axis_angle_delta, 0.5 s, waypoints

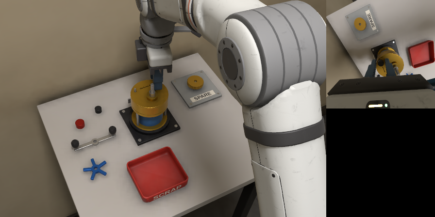R 649 -56 118, -1 -1 -100, -96 27 0, 26. Camera 92 220 763, 56 -30 -77, -44 -90 3

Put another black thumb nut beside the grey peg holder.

position: 0.0 -0.1 0.0; rotation: 0.24 -0.09 -0.97 0.3; gripper: 0.0
